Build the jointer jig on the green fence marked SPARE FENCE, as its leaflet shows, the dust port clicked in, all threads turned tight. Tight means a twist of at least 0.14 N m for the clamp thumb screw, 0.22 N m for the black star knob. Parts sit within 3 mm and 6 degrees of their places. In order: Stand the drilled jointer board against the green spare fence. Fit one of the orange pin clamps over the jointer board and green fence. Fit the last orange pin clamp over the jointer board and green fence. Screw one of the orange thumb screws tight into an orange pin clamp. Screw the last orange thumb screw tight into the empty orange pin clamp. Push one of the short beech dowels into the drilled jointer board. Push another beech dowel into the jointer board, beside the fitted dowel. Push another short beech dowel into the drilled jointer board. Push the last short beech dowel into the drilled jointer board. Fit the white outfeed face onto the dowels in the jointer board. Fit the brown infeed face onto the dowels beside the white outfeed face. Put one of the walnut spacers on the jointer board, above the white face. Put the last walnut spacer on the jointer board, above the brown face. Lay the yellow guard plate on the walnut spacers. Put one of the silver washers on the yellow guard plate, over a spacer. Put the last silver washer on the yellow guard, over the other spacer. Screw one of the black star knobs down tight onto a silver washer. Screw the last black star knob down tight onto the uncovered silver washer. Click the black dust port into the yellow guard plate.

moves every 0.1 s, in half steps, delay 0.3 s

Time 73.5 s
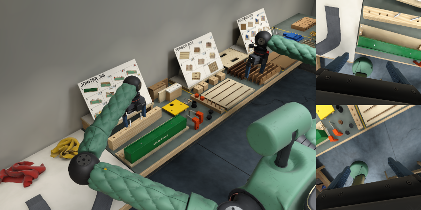C535 R633727646490600498585509552110e741699576 L466748572500600500572500569110e431708451

R504506496499506504500e494548520
R501506496499506504500e493552521
R499504496499506504500e489556525
R496504496499506504500e486556528
R493506496e486558528
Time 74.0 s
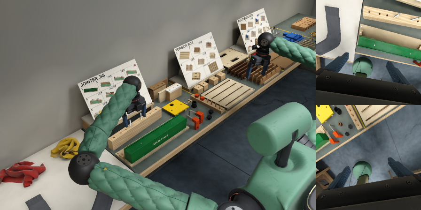C535 R635730646487599497588513546110e743706576 L466748572500600500572500569110e431708451

R490504496499504501500e482552530
R487502496497504503500e480556531
R486500494499504504500e477552531
R483500494500504503500e476550533
R480500494499504501500
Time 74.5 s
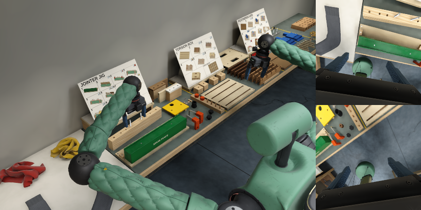C535 R633732646483599496589517542110e742715579 L466748572500600500572500569110e431707451

R476496496499504501500
R476496496
R475494494500502503500
R473490493
R473488493e465532533
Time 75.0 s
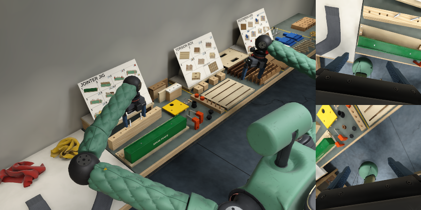C535 R627733646481598495590519538110e737723585 L466748572500600500572500569110e431707451

R473488493501502501500e466524531 Le506502511
R470488493e465522530
R466482491e459518535 Le506506514
R466480491501502499500e460512534
R466480491e460508531 Le504508513
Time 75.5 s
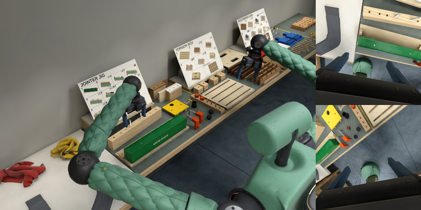C535 R620732645480598496591521537110e731728590 L466748572500600500572500569110e431707450

R465480490503500500500e460506531
R466480489e462506530
R462482487503498500500e459500530 Le504502513
R459486487503496497500e458496531 Le504506513
R458486486503496497500e452498531
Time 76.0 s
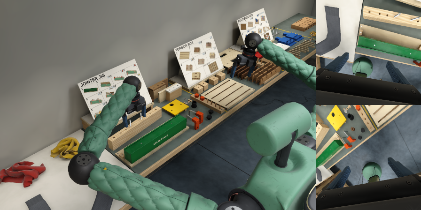C535 R611727643480598497591520536110e723729597 L466748572500600500572500569110e431707450

R449488483501494499500e449496531
R446492480500492497500e449492531
R442492479501490496500e445488532
R439496476501488496500e439486532
R438498472501486496500e436486532
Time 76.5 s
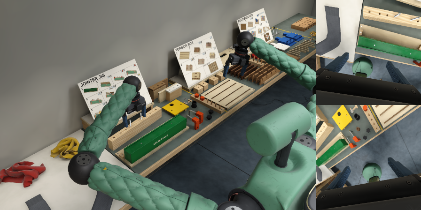C535 R598724640482598498590517541110e713727603 L466748572500600500572500569110e431707450

R438498472500486494500e439482530
R439498470500486494500e438478528
R441498469503484494500e441478525
R445498470503486494500e443478523
R451498470501488493500e442480521
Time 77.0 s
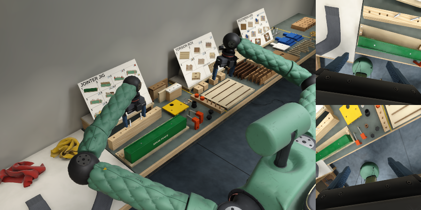C535 R582725634487599497585513551110e699721611 L466748572500600500572500569110e431707450

R455498472501488493500e443484520
R458498475501488496500e450480516
R465496476501490496500e456482513
R467496476503492494500e460482511 L501496496
R472496477503492494500e462482510
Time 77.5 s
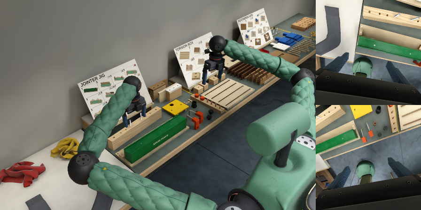C535 R567725627494600497578506562110e687715615 L466748572500600500572500569110e431707451

R475496480501494496500e463482508
R480498483503494497500e470490507
R484496487e475492506
R489496489501496499500
R492496492
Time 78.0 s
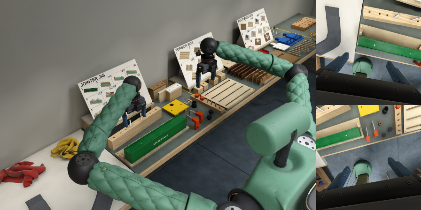C535 R559725622499600499574502567110e679710616 L466748572500600500572500569110e431706450

R494496492
R497496494
hold
hold
hold
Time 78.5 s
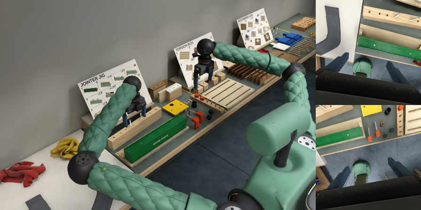C535 R557725621500600500572501569110e677708617 L466748572500600500572500569110e431706450

R489502497 L496498484
R476510499500498497500 L490498470
R459520499 L483496452
R441528500e442500513 L476496434
R424538503 L469498412
R412544503501498501500 L463496395
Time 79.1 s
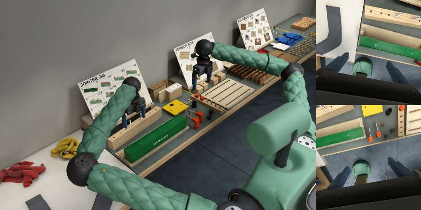C535 R553727621501600499571500570110e672709618 L464748568500600500572500569110e429707445

R402552504 L460496387
R397556507501498501500 L460496381e482512394
R398556508501498501500 L459498383e487510391
R397556507501496501500 L459496380e493512391
R398554506 L460498381
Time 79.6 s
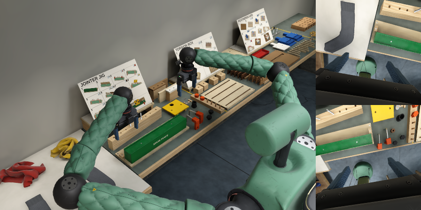C535 R530740623501600499571500571110e651711621 L455748542500600500572500569110e422710417

R397556507e388524496 L459496380
R398556508501498501500e388518490 L459498383
R398554508 L460498384
R398556508501498501500 L459496383
R398556508501498501500 L459496383e526516393
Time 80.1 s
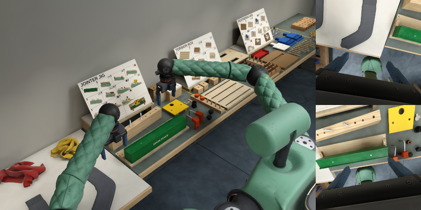C535 R501756625501600500569500572110e625715621 L443748510500600500572500569110e423714383

R402552510501498501500 L463498387
R408552510501498501500 L466496392
R421544508501498501500 L472496409
R439534507 L479494431
R458522506500498503500e434516473 L486496452
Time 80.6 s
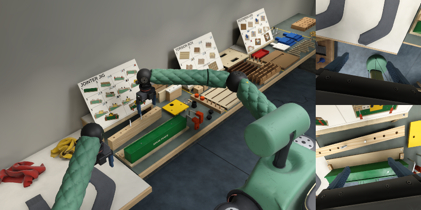C535 R473772628501600500568499574110e597722615 L432748478500600500572500569110e431719351

R476512504e452508477 L492496469
R492504503 L499496484e501506496
R500502500
L503492500
hold
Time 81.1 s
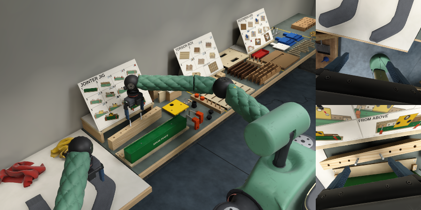C535 R460780629501600500567500574110e586725610 L426749463500600500572500569110e436722340

hold
hold
R504496501 L504494501
R506496503 L507492501
R506496503
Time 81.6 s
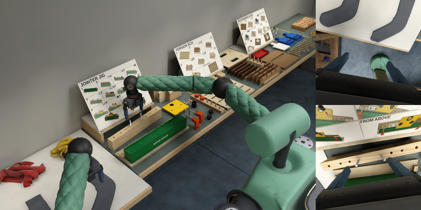C535 R459780629501600500567500575110e585724610 L426748462500600500572500570110e436721339

hold
hold
hold
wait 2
R504502501
R504510501
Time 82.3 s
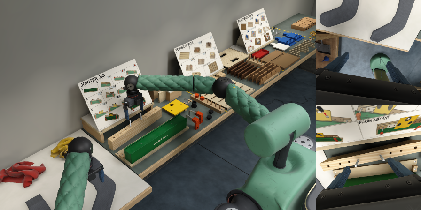C535 R460780629500600500567500575110e586724610 L426748463500600500572500569110e436721340

R506520500
R506526500
R506534500
R506538500
R506532500
R504526499
